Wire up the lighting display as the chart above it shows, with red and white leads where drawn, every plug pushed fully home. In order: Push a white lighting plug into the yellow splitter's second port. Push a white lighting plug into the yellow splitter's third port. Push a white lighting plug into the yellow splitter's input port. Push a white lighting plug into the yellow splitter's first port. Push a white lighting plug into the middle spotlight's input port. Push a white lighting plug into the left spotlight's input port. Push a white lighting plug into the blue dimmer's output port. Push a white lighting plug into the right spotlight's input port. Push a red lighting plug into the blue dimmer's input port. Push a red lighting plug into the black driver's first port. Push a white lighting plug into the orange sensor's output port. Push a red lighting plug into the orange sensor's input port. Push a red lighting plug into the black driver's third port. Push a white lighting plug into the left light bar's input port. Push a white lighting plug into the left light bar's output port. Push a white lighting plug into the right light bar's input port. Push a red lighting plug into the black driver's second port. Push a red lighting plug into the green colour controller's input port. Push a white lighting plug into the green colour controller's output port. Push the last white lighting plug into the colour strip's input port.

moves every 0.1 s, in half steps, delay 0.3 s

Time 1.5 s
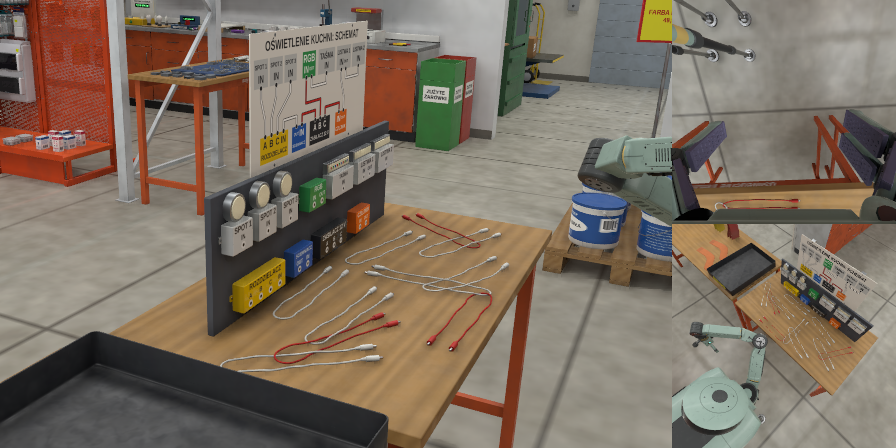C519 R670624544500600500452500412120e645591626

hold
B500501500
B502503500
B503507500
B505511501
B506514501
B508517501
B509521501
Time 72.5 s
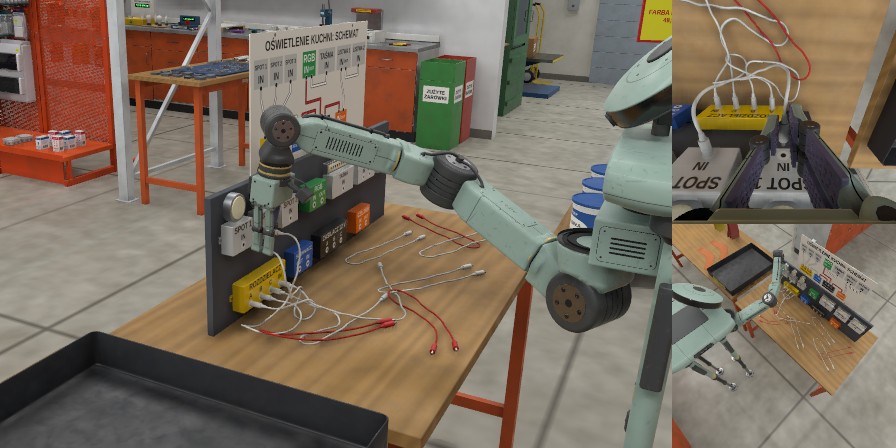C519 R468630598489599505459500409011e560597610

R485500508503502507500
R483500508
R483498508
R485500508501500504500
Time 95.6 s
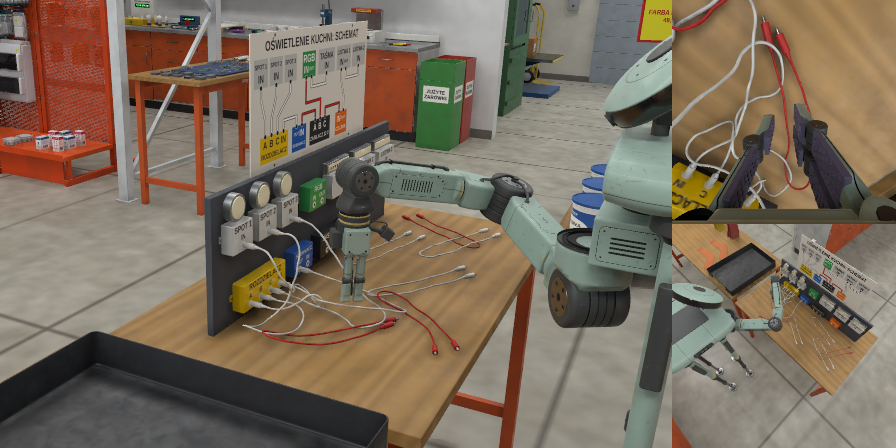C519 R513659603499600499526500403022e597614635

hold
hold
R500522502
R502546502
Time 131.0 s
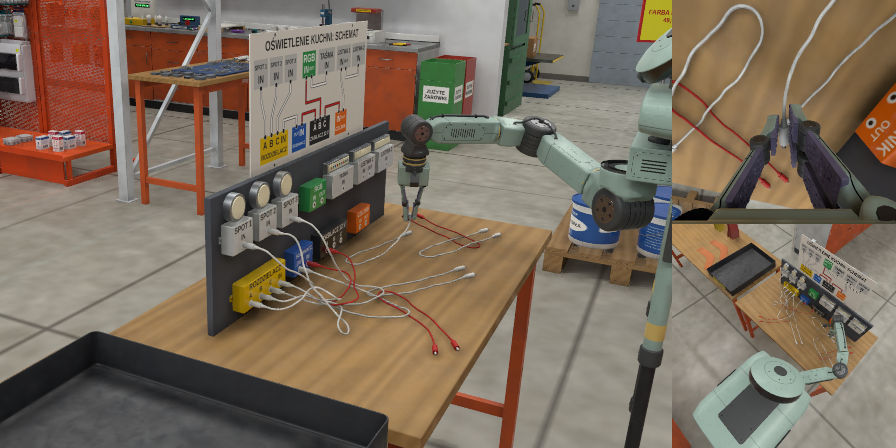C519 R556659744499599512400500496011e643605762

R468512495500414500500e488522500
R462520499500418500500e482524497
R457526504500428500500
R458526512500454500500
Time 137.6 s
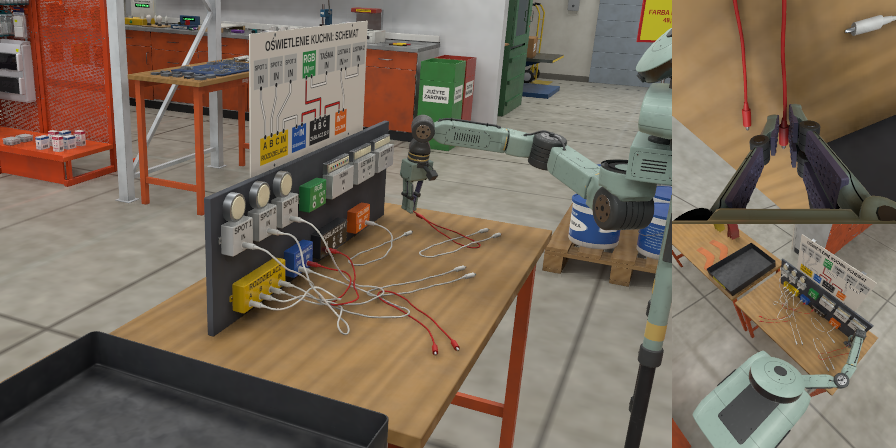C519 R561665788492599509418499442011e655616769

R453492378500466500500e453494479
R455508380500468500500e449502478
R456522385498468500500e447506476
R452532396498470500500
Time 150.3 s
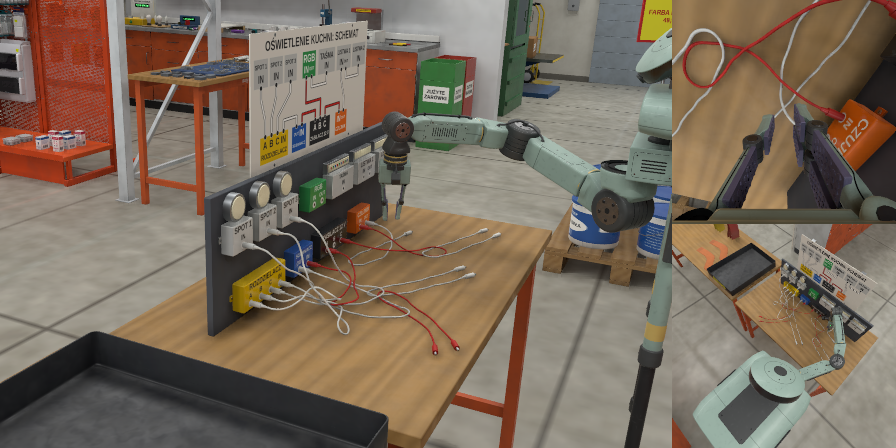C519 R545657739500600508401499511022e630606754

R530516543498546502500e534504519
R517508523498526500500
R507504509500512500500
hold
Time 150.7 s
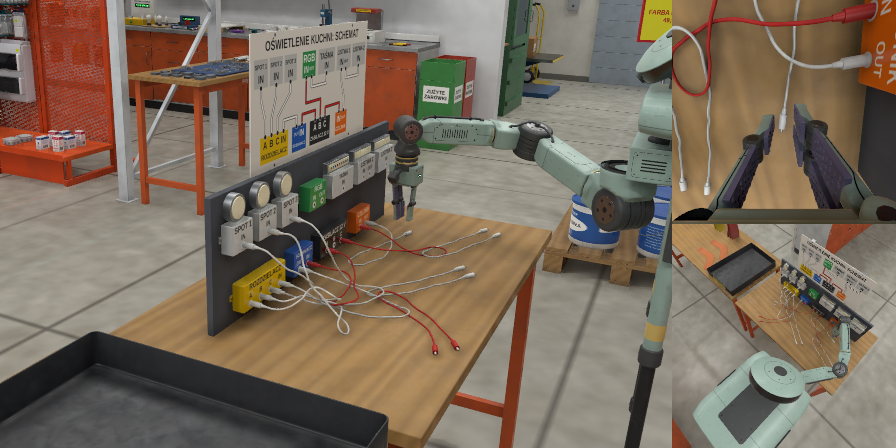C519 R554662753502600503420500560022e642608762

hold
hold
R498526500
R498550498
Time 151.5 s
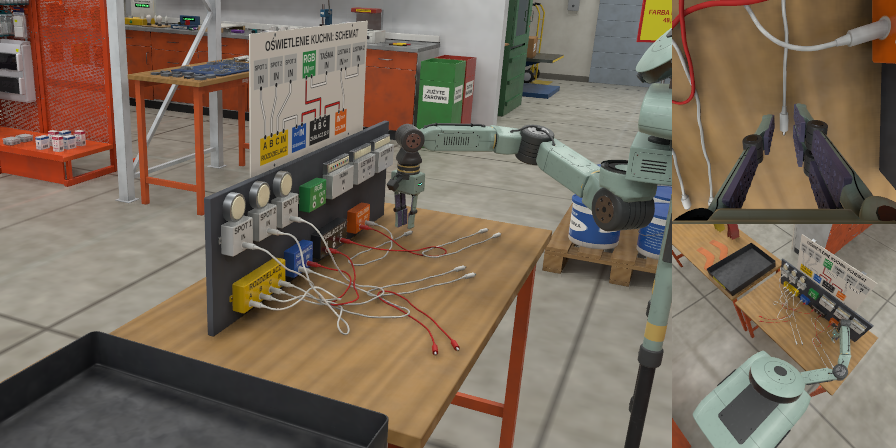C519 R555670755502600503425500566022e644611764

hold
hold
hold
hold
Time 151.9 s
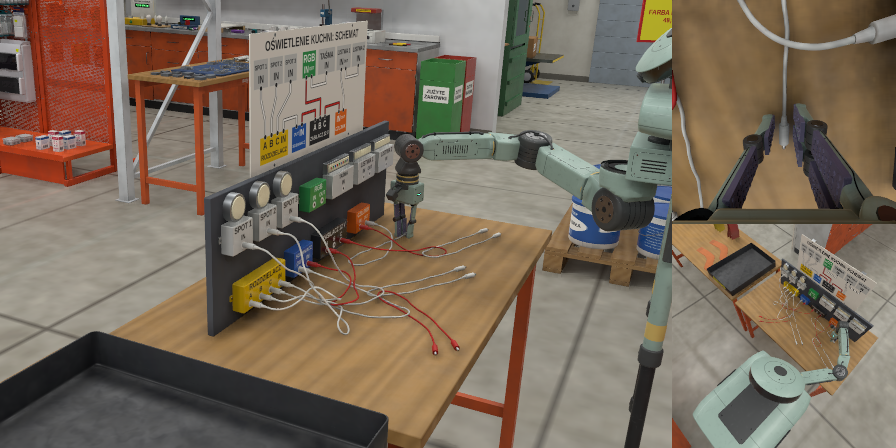C519 R555676755502600503425500566019e644615765

hold
R500496500e502492498
R500470500e501480496
R498442498500496500500e499468492
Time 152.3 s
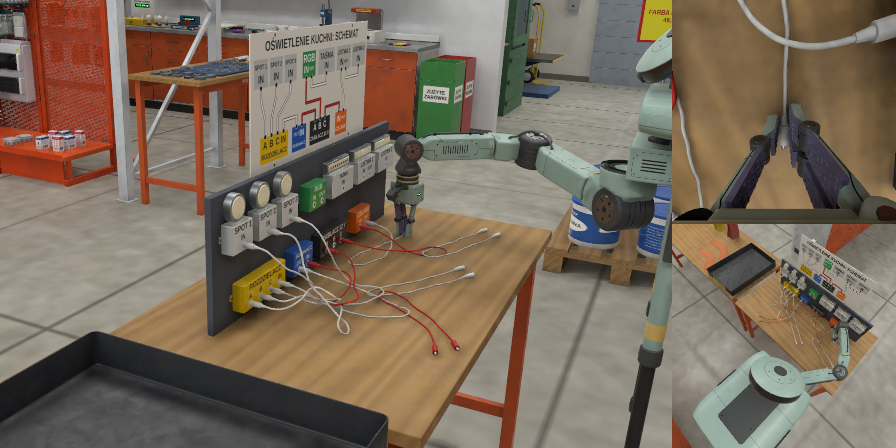C519 R555676755502600503425500566011e644615765

R493422491500476500500
R486418482500452500500
R481426475500432500500
R478434471500420500500e475478480
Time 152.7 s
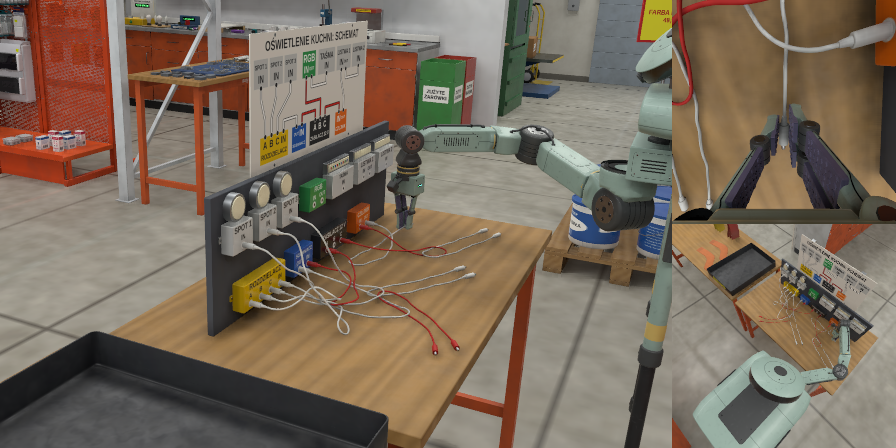C519 R555667754502600503423500563010e644611764

R476442468500416500500e475476478
R477442466500412500500e473480478
R476440468500412500500e471484478
R476440468500412500500e469484475
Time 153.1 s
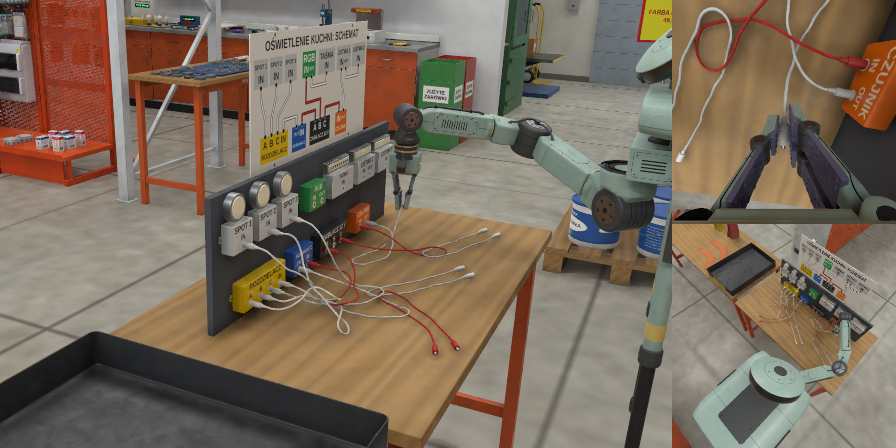C519 R551651749500600503401500516010e640606760

R476440468500410500500e469484473
R476444468500412500500e468484471
R469448473500416500500e463484464
R462458480502424500500e459488462
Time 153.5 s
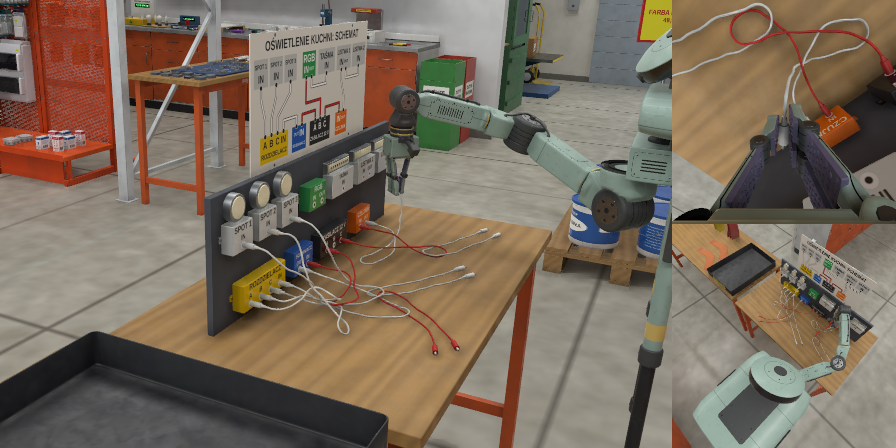C519 R546638742498600503413500452010e634602755

R460486494502452500500e462498466
R462510509500480500500
R476514511
hold
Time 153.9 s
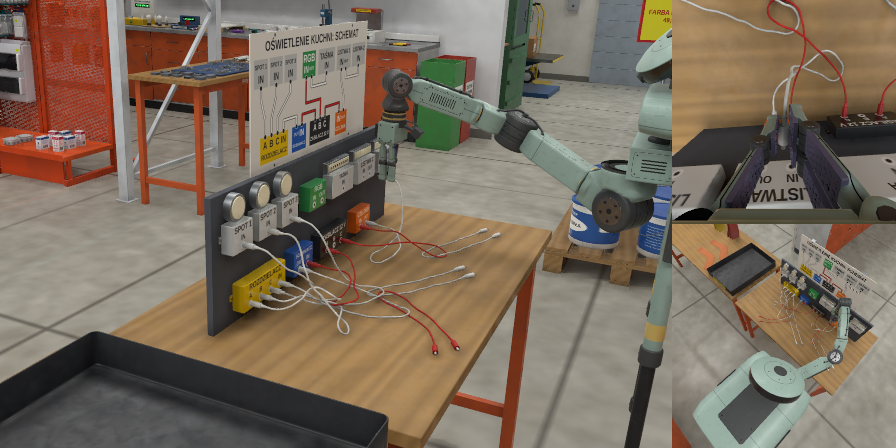C519 R539628737497600501454500411010e626599748

R500500500
hold
R498500502
R489500505500496500500
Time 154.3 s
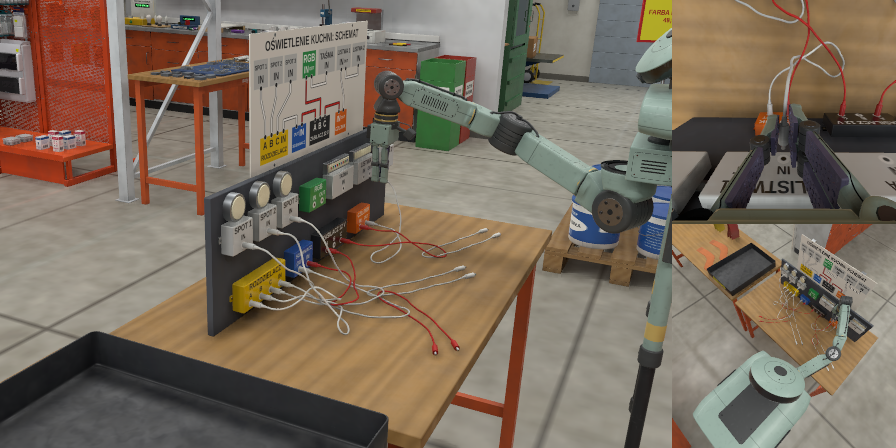C519 R535630738497600501458500409011e621600744

R480500509500494500500
R478502509
R482500510
R485500508
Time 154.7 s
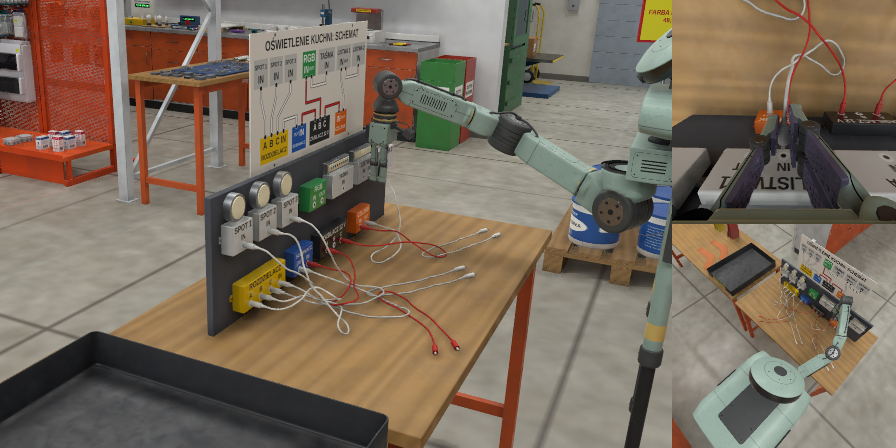C519 R533630739497600501460500409011e620600743

R485500508
R483500508
R480500509
hold
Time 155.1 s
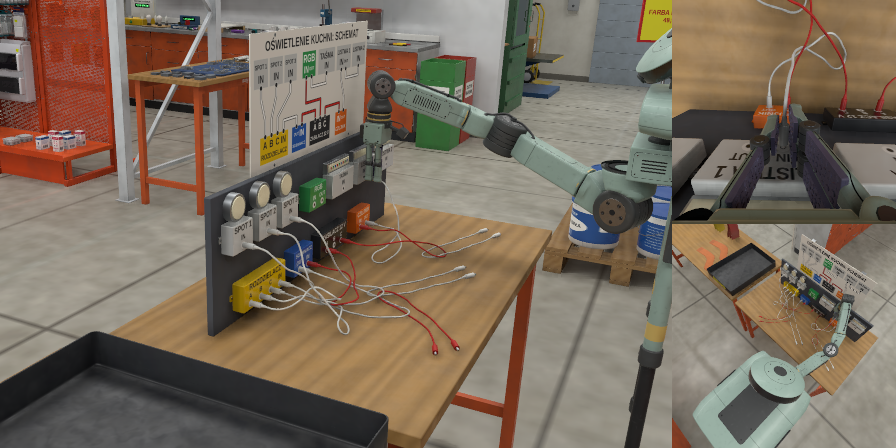C519 R530630740498600500460500408010e616601739

hold
R495500503
R500500500
R502500500
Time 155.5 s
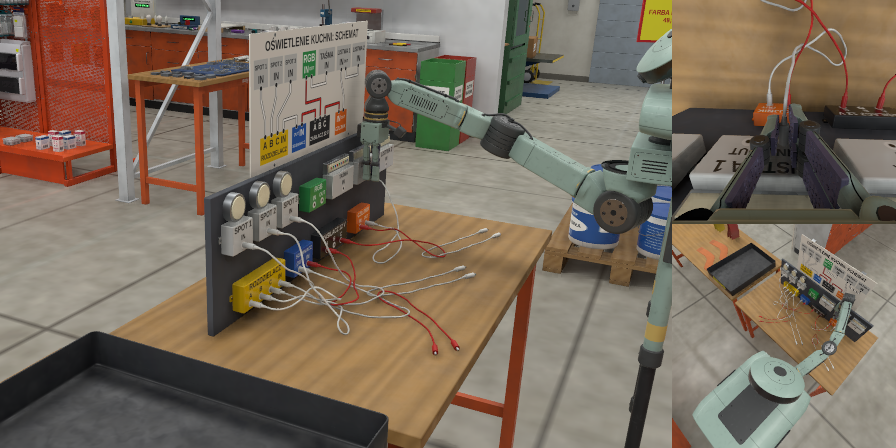C519 R529630741499600500460500408011e614601736

hold
hold
R500500500500500500511
hold
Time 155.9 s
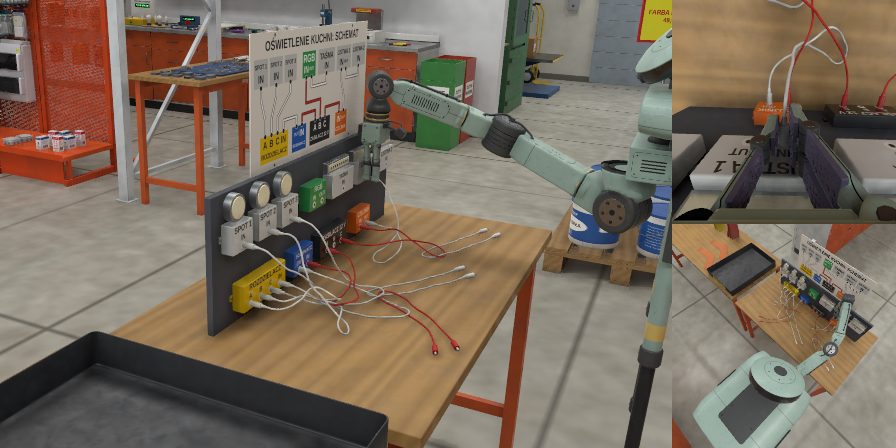C519 R529630741497600501460500408010e615601738

hold
hold
R502496498
R517480492
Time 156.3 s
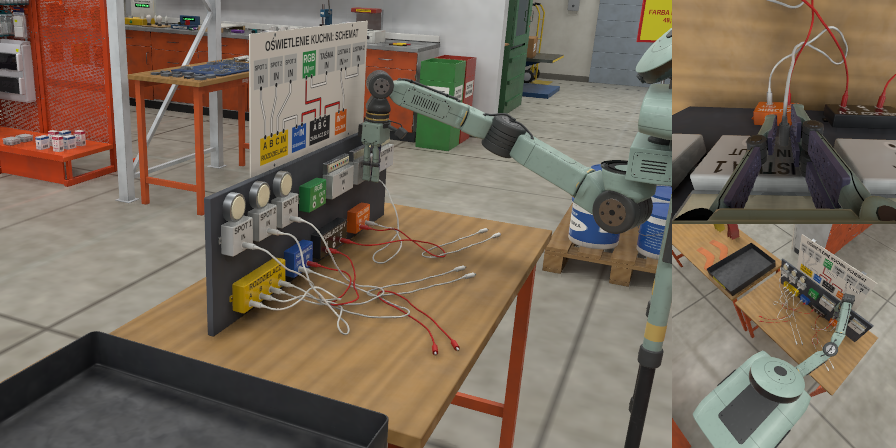C519 R529630741497600501460500408019e616601738

R536464487500504500500
R566468493500520500500e560476549
R590488505500540500500e585482569
R611510518500560500500e606494580
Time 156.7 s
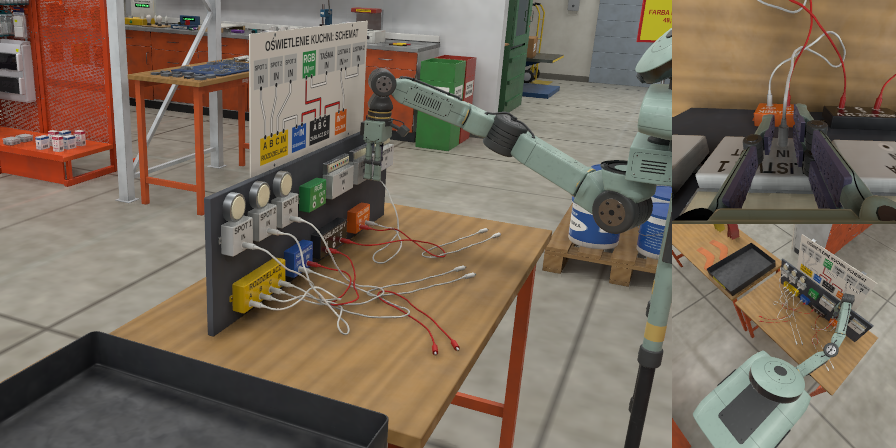C519 R532628740497600501460500408022e617600739

R622524526498570500500e614502577
R627532528496576497500e622504568
R624536526496576497500e620502552
R618542525498576498500
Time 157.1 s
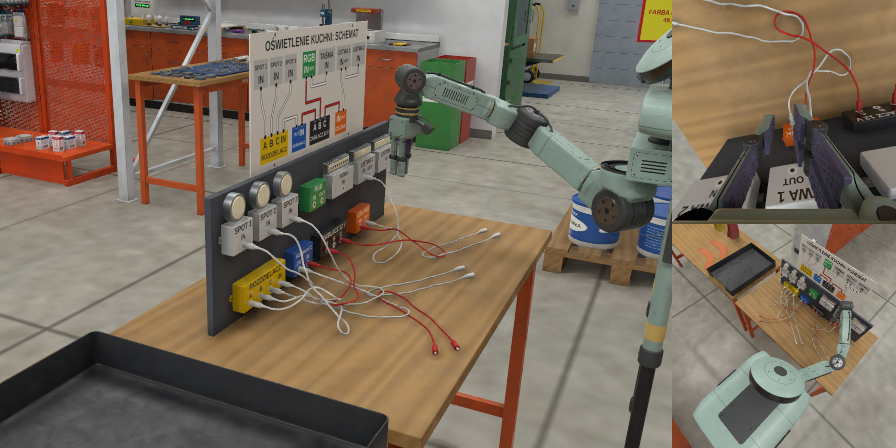C519 R552626742496600503432500427022e634597752

R615550527498576498500
R615562527496576497500
R610568524498574500500e615512513
R608572524498576498500e617510505
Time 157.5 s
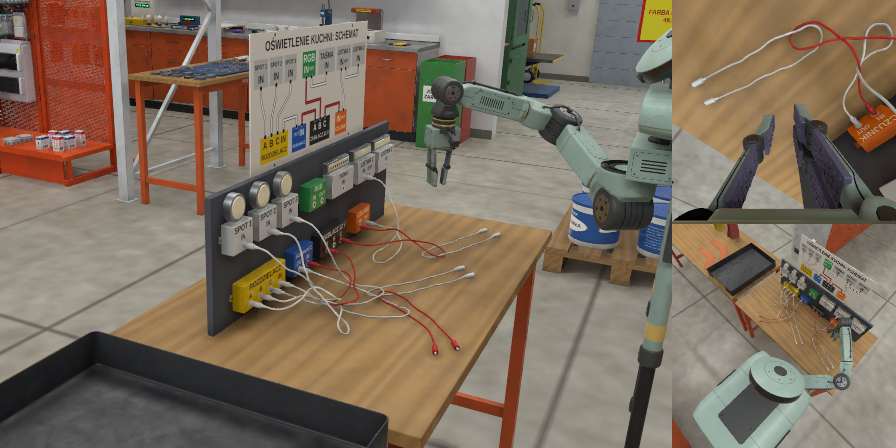C519 R578635747498600504403499475022e661597765

R604570523498574498500e607514497
R600572522498570500500e604518491
R586562518498560500500e591514485
R569548514498548498500
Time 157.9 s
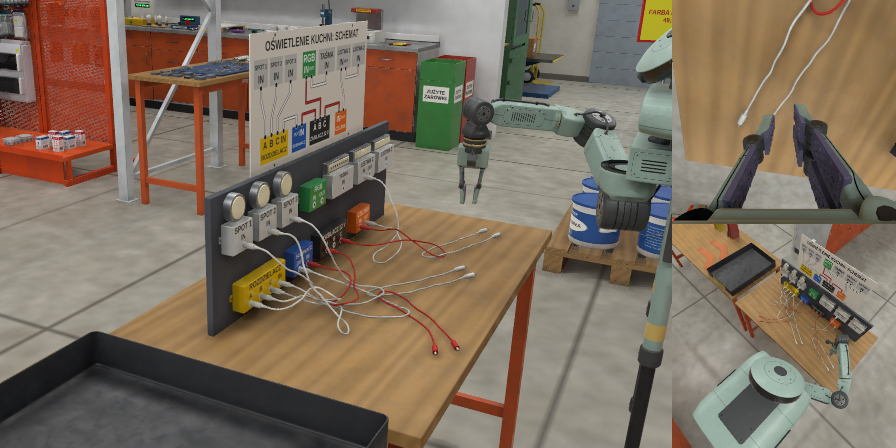C519 R602650753500600504405499531022e686600768

R545532511500534498500
R521516505500516500500
hold
hold
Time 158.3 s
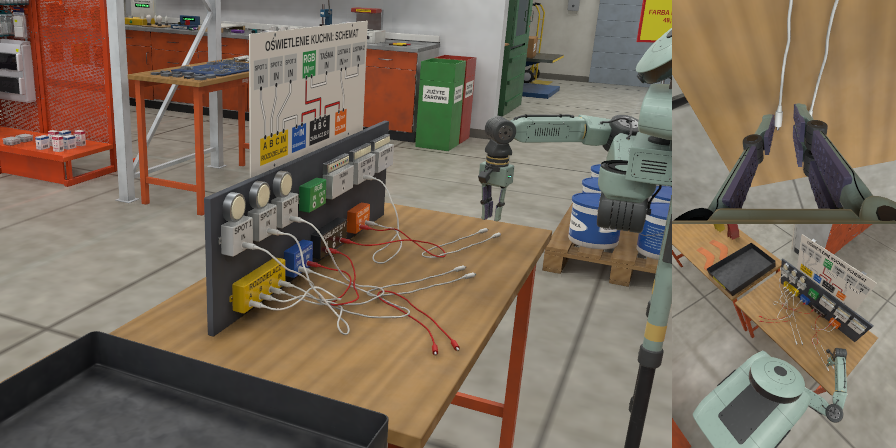C519 R619662757502600503425500566022e706603766

R500500500500500498500
hold
R500504500
R500526500500502500500
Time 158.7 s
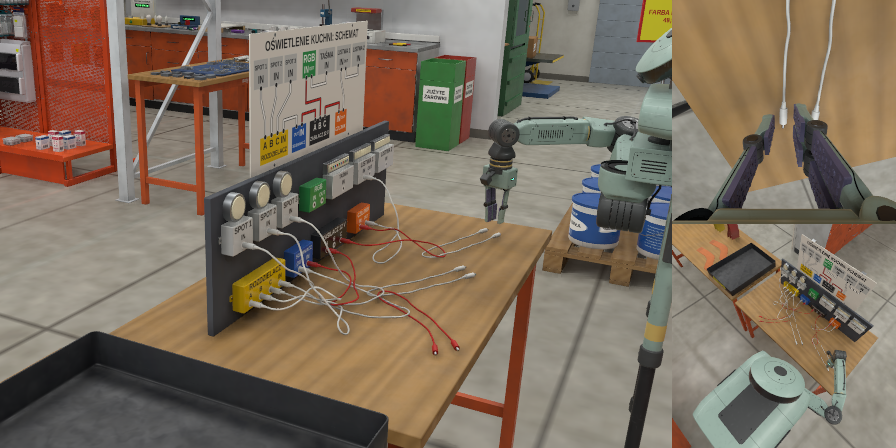C519 R620663757502600503428500570022e709604765

R500548500500506500500
R500554500
R500548500
R500530498
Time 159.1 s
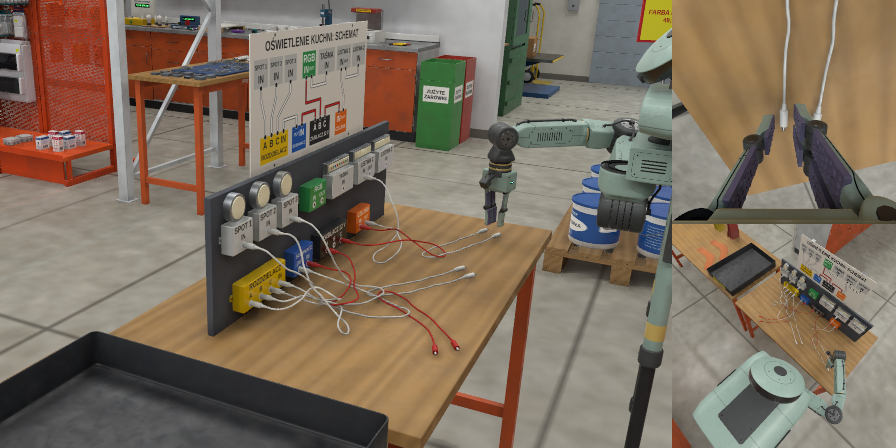C519 R621667757503600503429500571022e709605766

R500514498500500500478
R500504500
R500502500
hold
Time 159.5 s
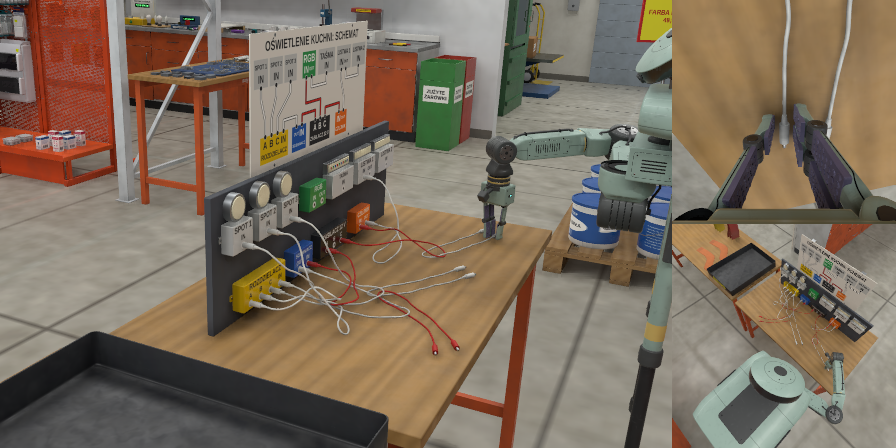C519 R620676757503600503430500572022e708610767

hold
hold
R500496500e500492498
R500474500e503482494
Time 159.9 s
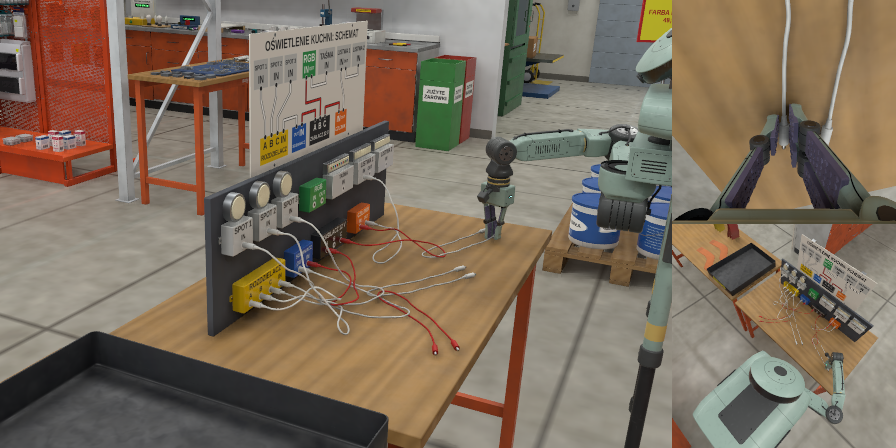C519 R620676757503600503430500572011e708610767

R496446499500498500500e503472492
R482428495500486500500
R463422493500470500500
R436426485500446500500
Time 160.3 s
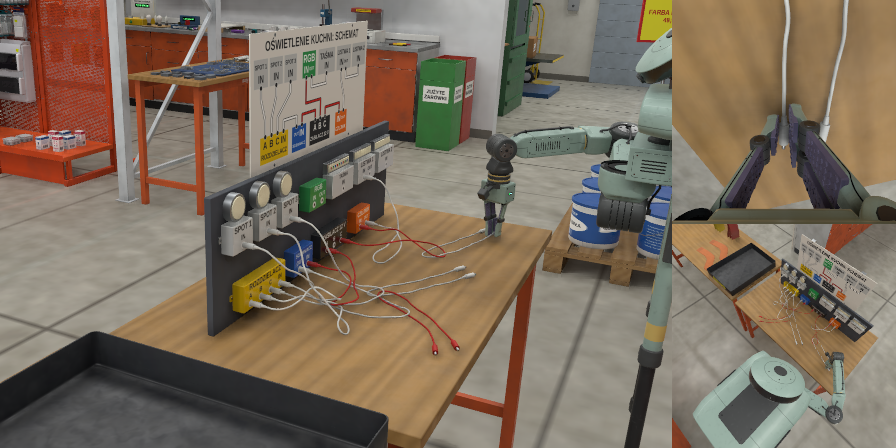C519 R620672757503600503430500572011e708608767

R412430479500428500500
R402432476500420498500e393482511
R402432476500418500500e394482503
R401430474500418500500e393488499
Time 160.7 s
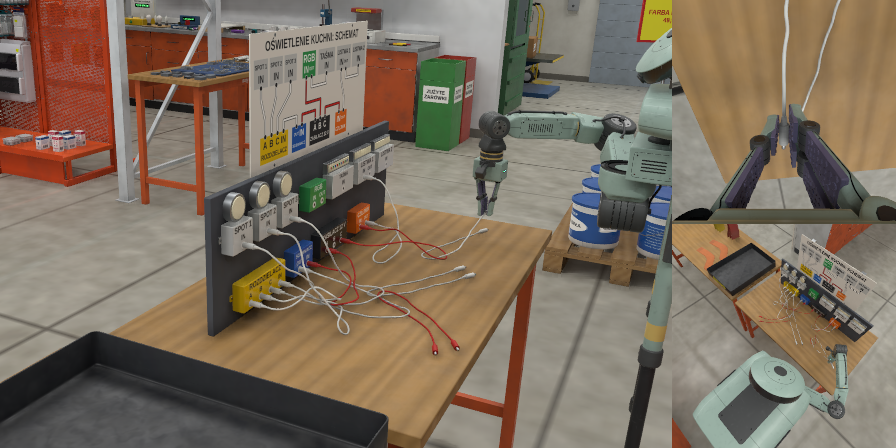C519 R610655754501600503412500547011e701603767

R402434476500418500500e392490491
R402434478500418502500e395490483
R400432476502418502500e395488475
R400434476502418502500e394486466
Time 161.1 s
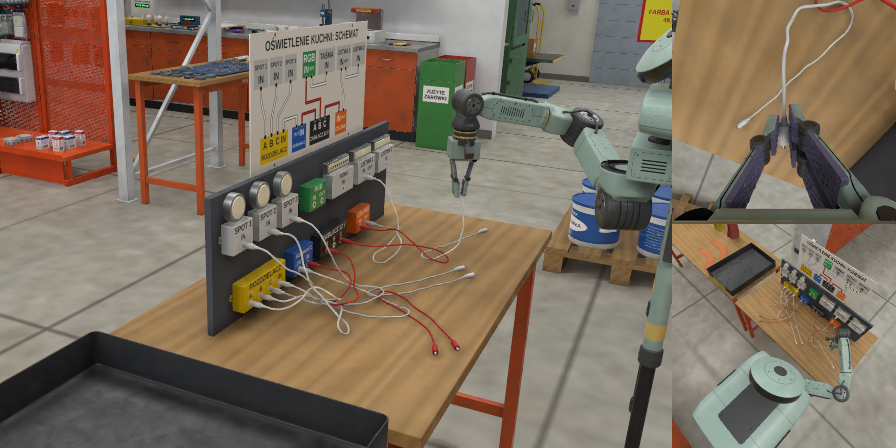C519 R589640749501600503401501488010e677600768

R400438480502420502500e395486457
R395456487502426502500e394494450
R393484497502436502500e401500447
R407522513502460500500e423512459
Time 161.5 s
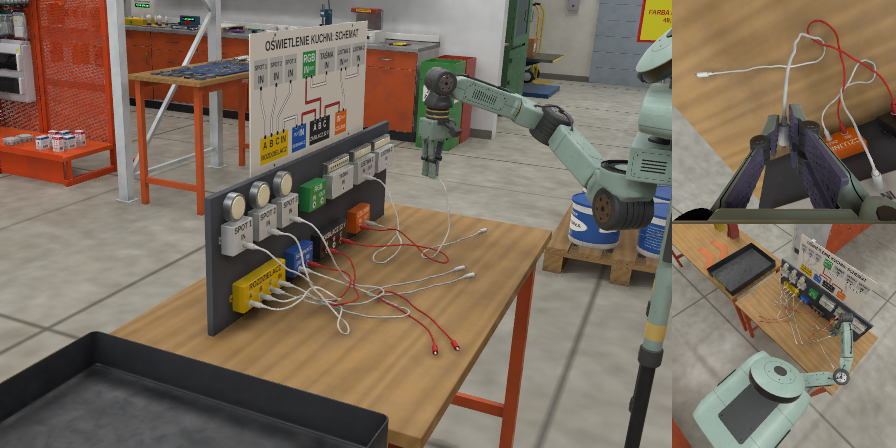C519 R567626744498600502426500433010e654597763

R423548527e443524472
R443548528502498502500
R460534523
R480516513
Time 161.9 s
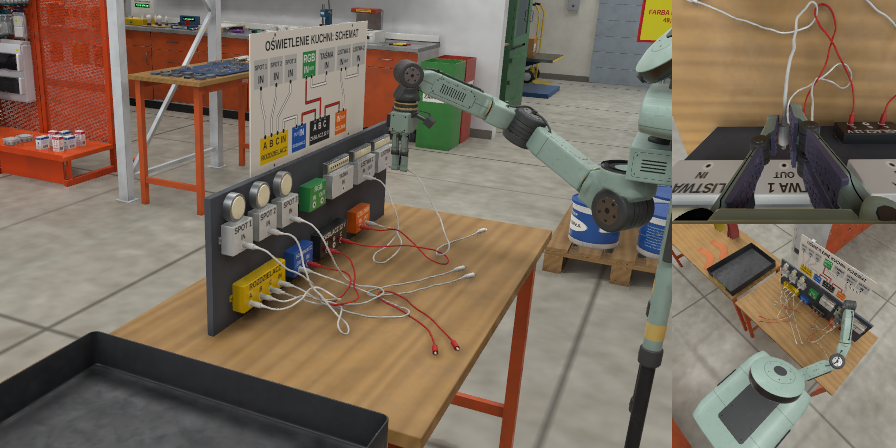C519 R546625744498600501457500410010e632597752

hold
R500502502
hold
hold
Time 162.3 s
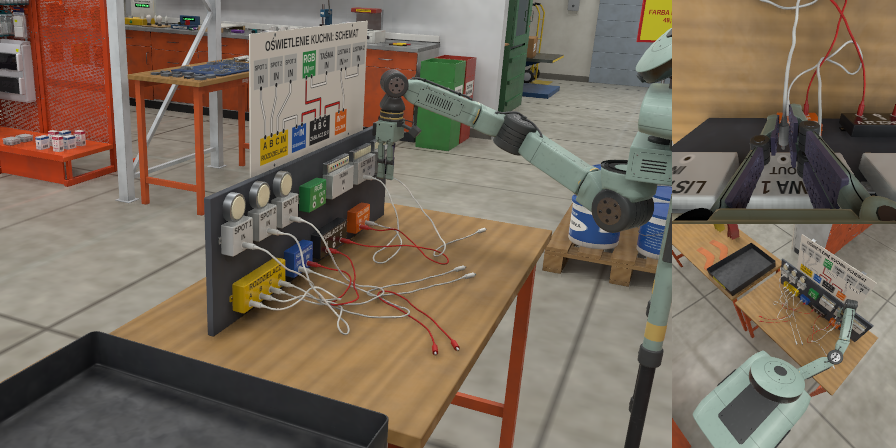C519 R539630748497600501457500409010e625601748

hold
R489498506500496500500
R480498511500494500500
R478500509
R483500508
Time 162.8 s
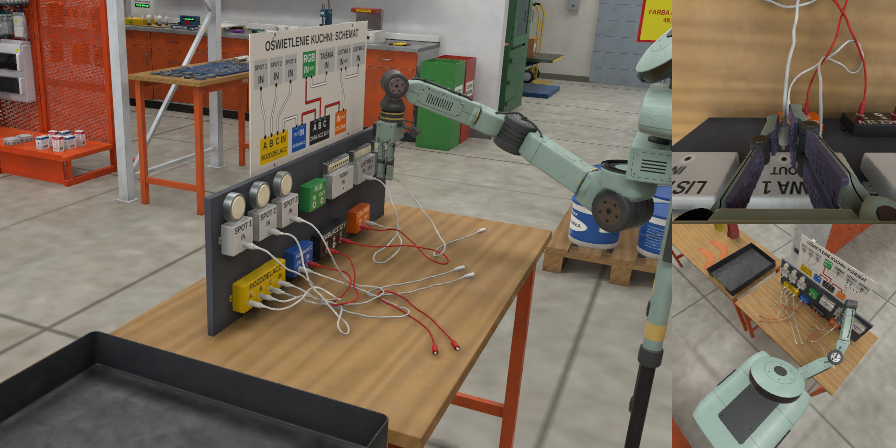C519 R539631748497600502457500410010e626601749

R485500508
R484500510
R482500510
R482500510
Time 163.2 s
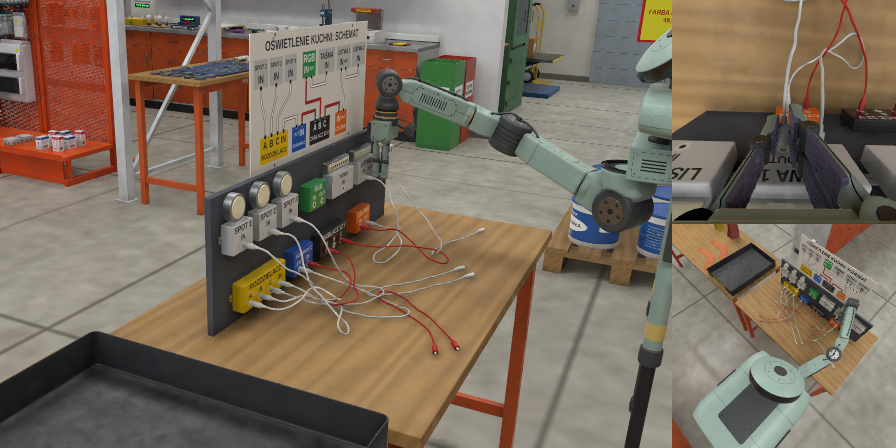C519 R535630750498600501460500408011e621601744

R487500506
R489500506
R495500503
R500500502
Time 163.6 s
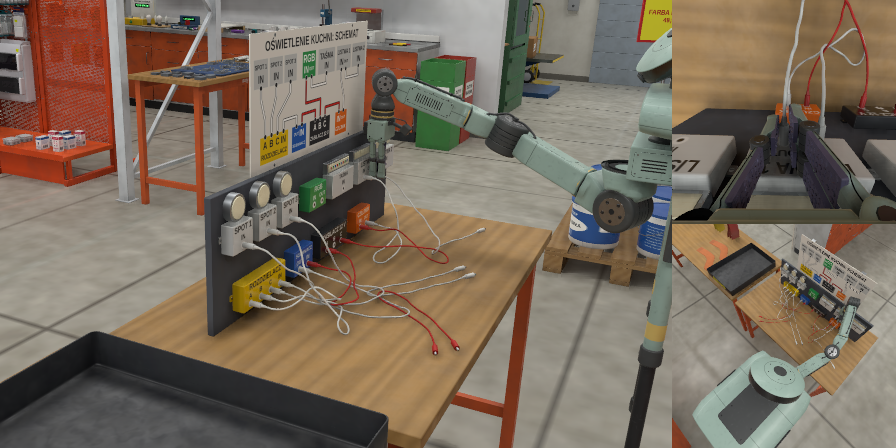C519 R533630750499600500460500408011e618601741

R502500500501500504500
hold
hold
R500500502500500500511
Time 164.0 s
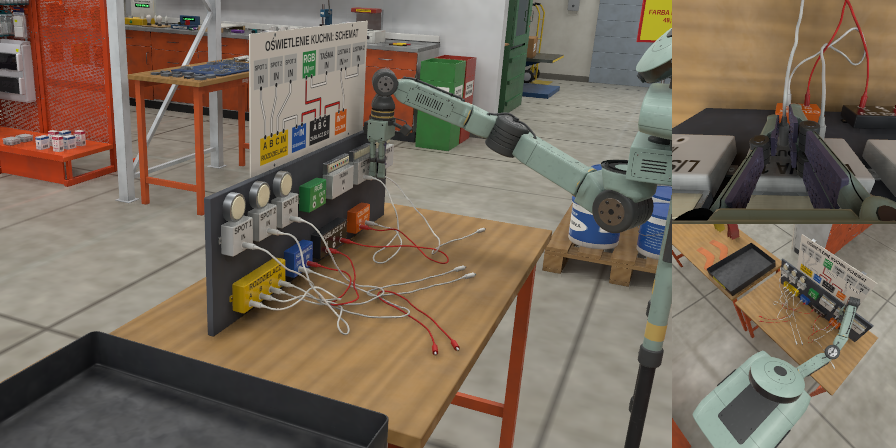C519 R533630750498600501460500408011e619601742

hold
R500500500
hold
R504496499
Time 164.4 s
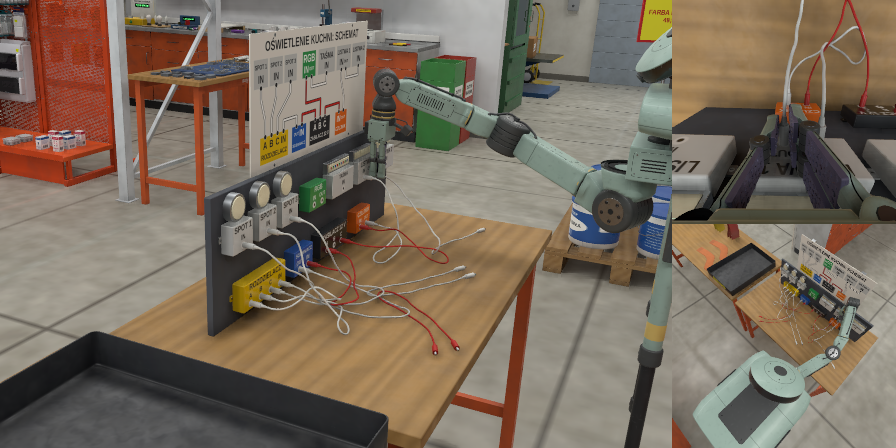C519 R534630750497600501460500408012e620601743

R517478492
R536462487500504500500e534474517
R565470495500526500500
R594494509500550500500
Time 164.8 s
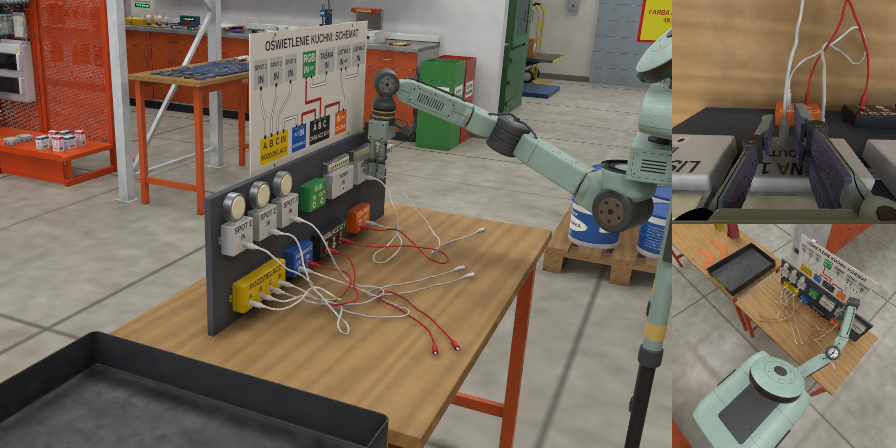C519 R534630750497600501460500408022e620601743

R612516524498570500500
R619530531498582500500e617510569
R622542534498590500500e625508558
R622552534496592497500e627510547
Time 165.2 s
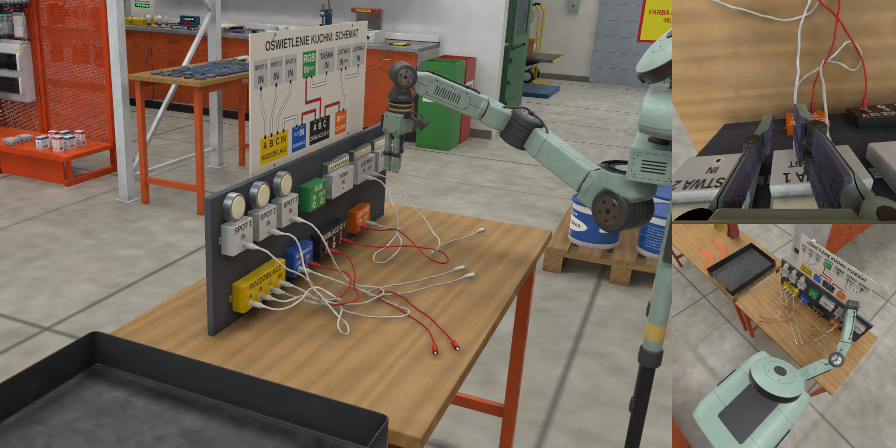C519 R547625750497600503443500418022e633598753

R616564533496592497500e620514536
R609572530496590497500e616516525
R609580530498590498500
R603582529498588500500
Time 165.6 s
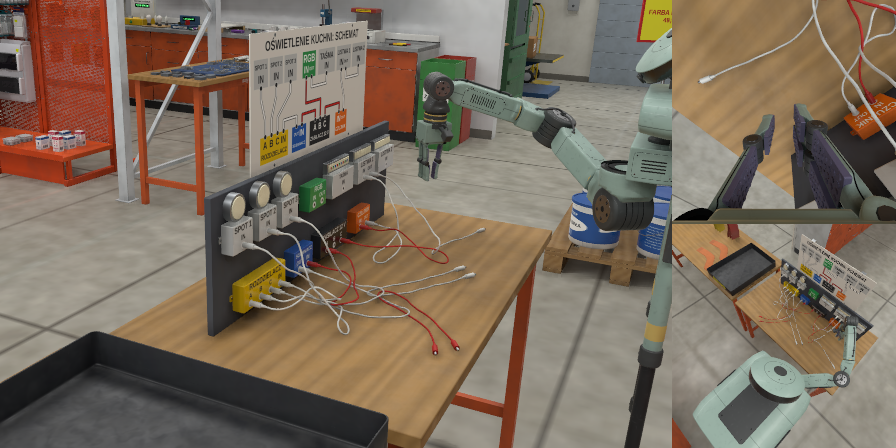C519 R573634757498600504405499468022e660600766

R593578526498582500500
R584572522498574498500e585516496
R562552517498554498500
R543536512500538500500
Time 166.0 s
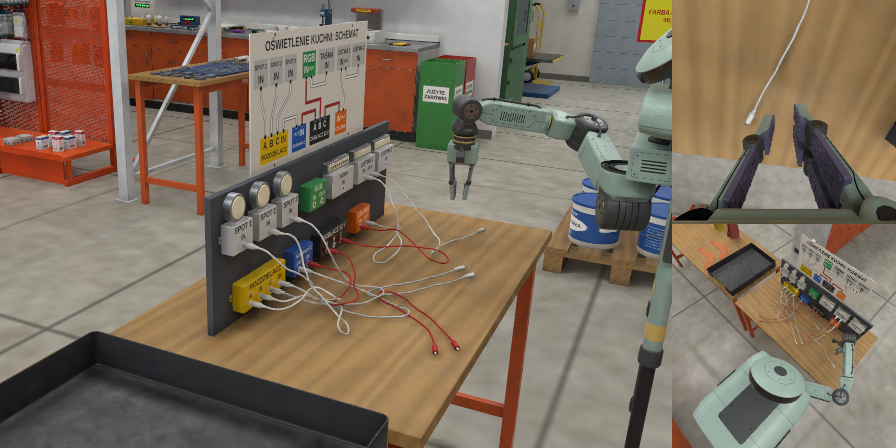C519 R596650763500600504406499534022e684604770

R520518505500518500500
R506504501
hold
hold
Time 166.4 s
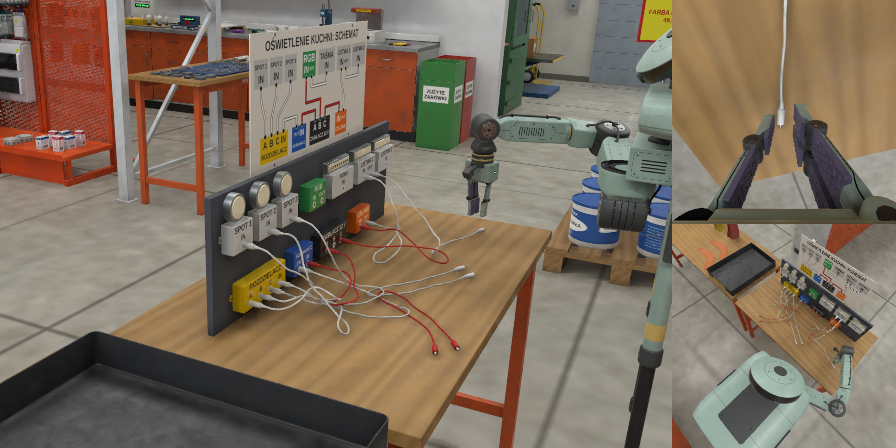C519 R610662767502600503429499570022e699607769

R498526500500502500500
R496552497500504500500
R498558498
R500546498e499516504
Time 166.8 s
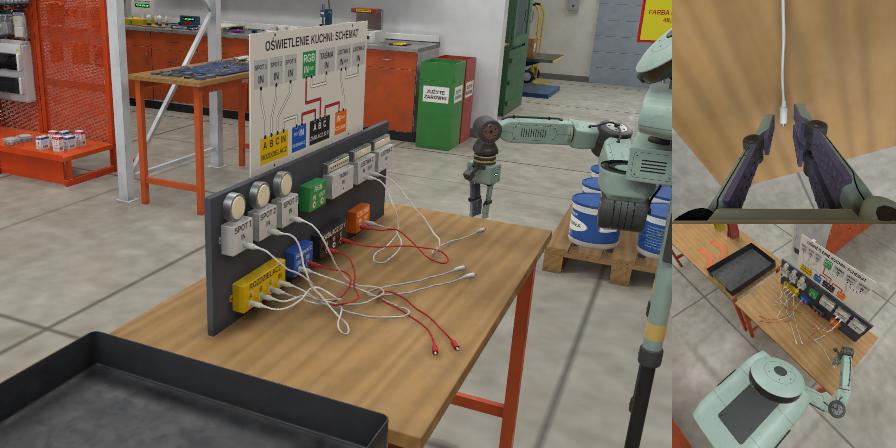C519 R611663768502600503431500572022e700608769

R500530498
R500514500500500500478
R500506500
hold
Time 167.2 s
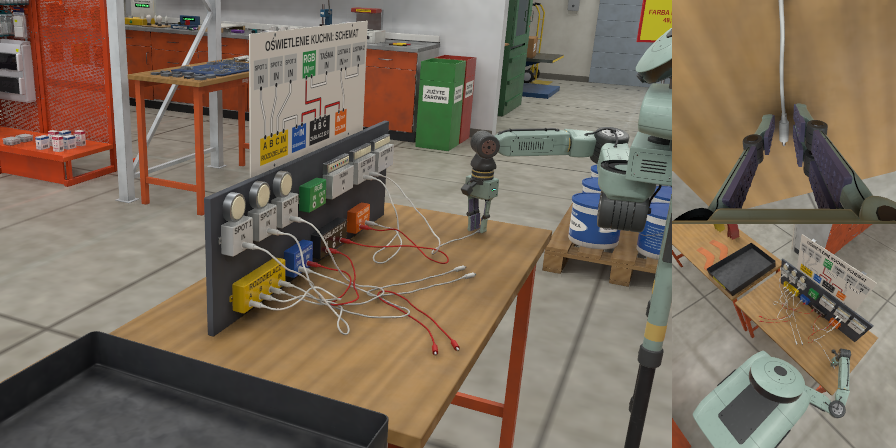C519 R611675767503600502432500573022e699613770

hold
hold
hold
R500496500
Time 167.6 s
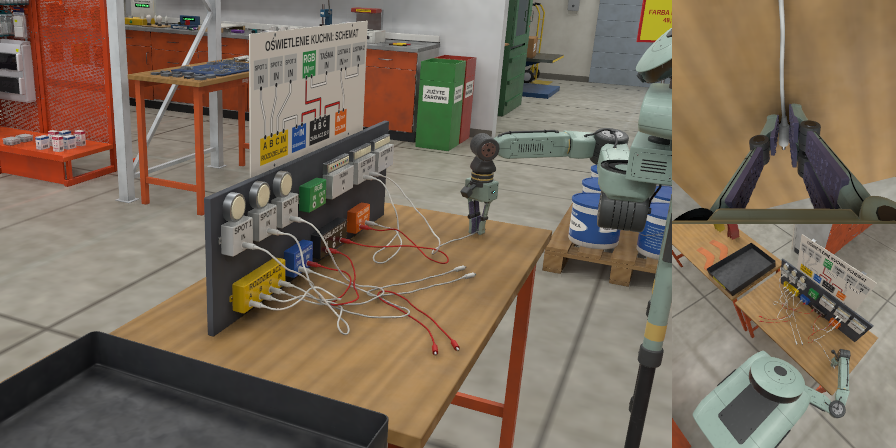C519 R611676767502600502432500573011e699613770

R500472500
R498444502500498500500
R486424502500484500500
R471416504500464500500e470464496
